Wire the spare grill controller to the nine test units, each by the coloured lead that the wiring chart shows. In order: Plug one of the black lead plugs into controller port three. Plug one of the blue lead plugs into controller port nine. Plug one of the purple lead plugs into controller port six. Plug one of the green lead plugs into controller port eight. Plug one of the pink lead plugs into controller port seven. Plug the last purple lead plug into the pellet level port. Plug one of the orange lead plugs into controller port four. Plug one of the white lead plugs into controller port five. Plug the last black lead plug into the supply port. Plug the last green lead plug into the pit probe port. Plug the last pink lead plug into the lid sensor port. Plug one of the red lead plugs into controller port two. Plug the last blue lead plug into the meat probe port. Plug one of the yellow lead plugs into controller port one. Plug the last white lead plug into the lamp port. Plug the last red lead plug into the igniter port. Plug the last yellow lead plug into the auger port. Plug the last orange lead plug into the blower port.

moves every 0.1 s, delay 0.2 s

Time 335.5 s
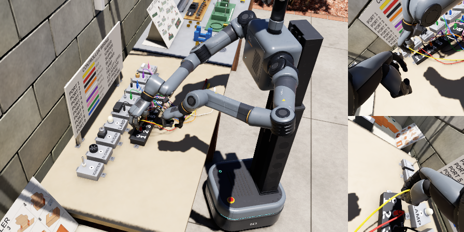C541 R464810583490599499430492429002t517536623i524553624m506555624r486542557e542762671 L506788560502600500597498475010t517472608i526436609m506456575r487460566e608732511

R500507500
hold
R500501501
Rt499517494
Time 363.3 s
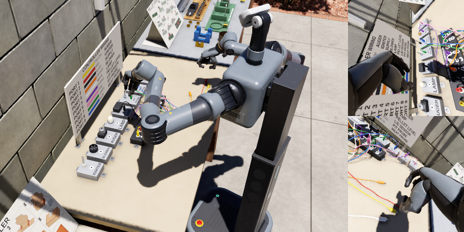C541 R556801693498600500405499532014t517525608i526566609m506544575r487540567e665763659 L455772605463593493526503404027t517476624i525433625m506432624r487460566e488731495

R522533505500504500500t500499500i500499500m500500499r500500499 L505488507497507509500t500498500i500499500m500500501r500500501
R514533503500503500500t501505499i500496499m500500499r500500499 L505487507498507509500m500499500r500500501
R507532501500502500500t500498501i501504502m500500502r500500502 L505488507498506508500
R502528500 L504489507497506508500m500499500
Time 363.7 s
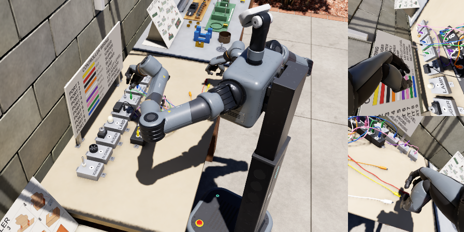C541 R568815696499600500407499537006t518530606i525560607m506544573r487540565e671764648 L457766609450586493516502401018t517470623i525436624m506435624r487460566e486730498

R500521500500501500500m500500501r500500501 L503492505498505506500
R500514500 L502495503499503503500
R500507499
L500499500500500501500
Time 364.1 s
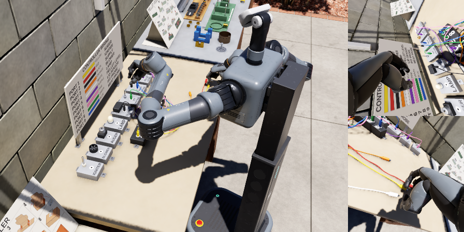C541 R569827696499600500408499539009t518528607i526564609m506544575r487540567e670767644 L458762612440580495507500400025t517474624i525432625m506433625r487460567e485730500

hold
hold
hold
hold
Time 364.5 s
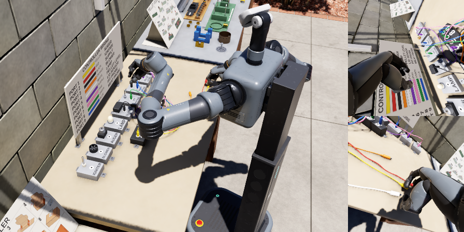C541 R569829696499600500408499539010t517528607i526564609m506544575r487540567e670768644 L458761612439579496506499400025t517474624i525432625m506432625r487460567e485729500

hold
R500499501
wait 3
R500504497
R500509494
R500514492
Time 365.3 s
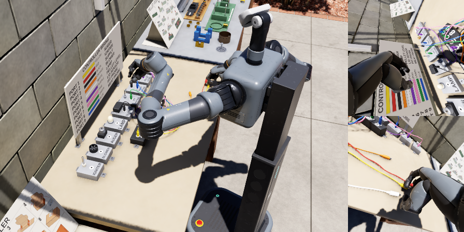C541 R569829696499600500408499539010t517528607i526564609m506544575r487540567e670768644 L458761612439579496506499400025t517474624i525432625m506432625r487460567e485729500

R500515492
R499514495
R499511498
R500508500
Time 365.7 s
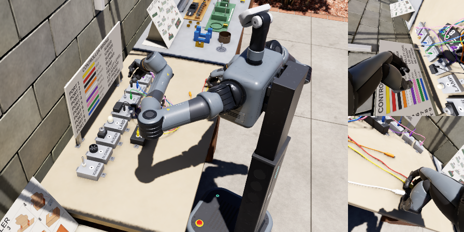C541 R569834693499600500408499539010t517528607i526564609m506544575r487540567e669770641 L458761612439579496506499400025t517474624i525432625m506432625r487460567e485729500

R501506500
hold
R500502500
hold
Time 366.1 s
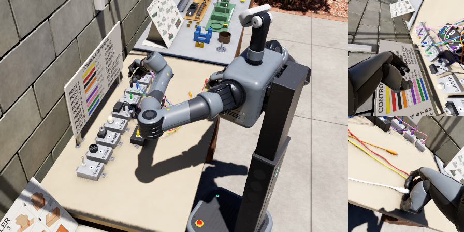C541 R569837693499600500408499539010t518528607i526564609m506544575r487540567e669771641 L458761612439579496506499400025t517474624i525432625m506432625r487460567e485729500

Rt500500501i500501500
Rt500502501i500498500
Rt500504501i500495500 L500500500
R499501500
Ri500495500
Rt500502500i500495500
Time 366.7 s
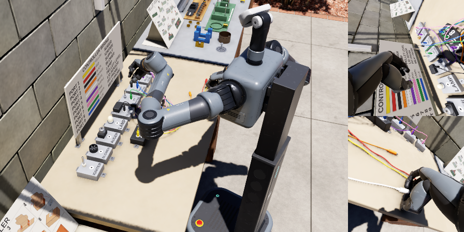C541 R569837693499600500408499539007t517529607i525562609m506544575r487540567e669771641 L459761612439579496506499400025t517474624i525432625m506432625r487460567e485729500

Ri500495500
Rt500498500i500499500
R501501500t500501499i500498498m500500498r500500498
Rm500500497r500500497
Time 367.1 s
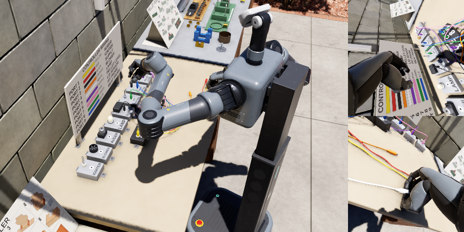C541 R569837693499600500408499539002t517532607i525557609m506544575r487540567e668771641 L458761612439579496506499400025t517474624i525432625m506432625r487460567e485729500

R501501500t501504499i500496498m500500497r500500497
R501501500i500497499m500500497r500500497
Rm500500497r500500497
Rt500503500i500497499m500500497r500500497
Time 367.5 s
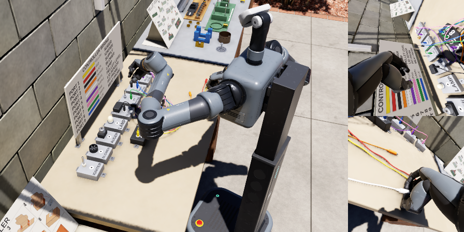C541 R569838693499600500408499539002t517532606i525556608m506544572r487540564e669771641 L458761612439579496506499400025t517474624i525432625m506432625r487460567e485729500

Rm500500497r500500497
Rm500500497r500501498
hold
Rm500500498r500501499
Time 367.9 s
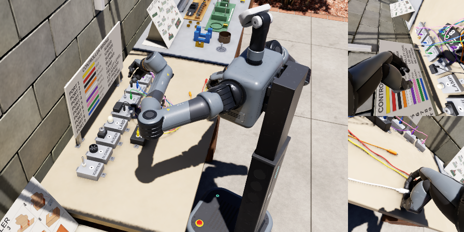C541 R569837693499600500408499539001t517532607i525556608m506544568r487540560e669771641 L458761612439579496506499400025t517474624i525432625m506432625r487460567e485729500

Rt501504499i500495498r500501499 L501500501
R500497500t501507497i499492496 L503500504
R500492501500499500500t501510496i499490495m500501499r500501499 L507500507
R500484501497498501500r500501499 L513499512
R499478500494498502500t502511496i499491495m500501498 L517498517
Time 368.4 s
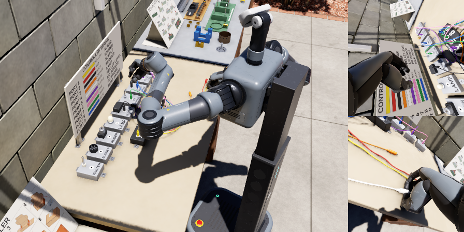C541 R569837692499600500408499539001t517532607i525556608m506544566r487542558e669771641 L459761612439579496506499400025t517474624i525432625m506432625r487460567e484730501

R494474498490497503500r500500499 L520498520
R488472495487495504500 L521498521e492504526
R480472490485494504500 L521498521
R473474485484494505500 L521498521
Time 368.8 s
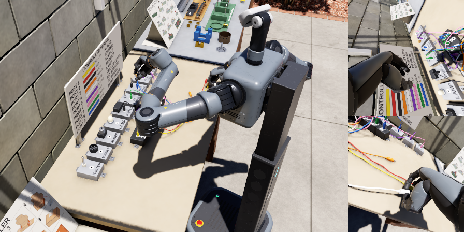C541 R568828692496600491407500536000t516533607i525555608m506545564r486543557e671765647 L466760619439579496506499400025t517474624i525432625m506432625r487460567e481733509

R470476484484494505500 L521498520
R469477483483494505500 L521498520
R469476483483494505500 L520498520
R469477483483494505500 L519499519
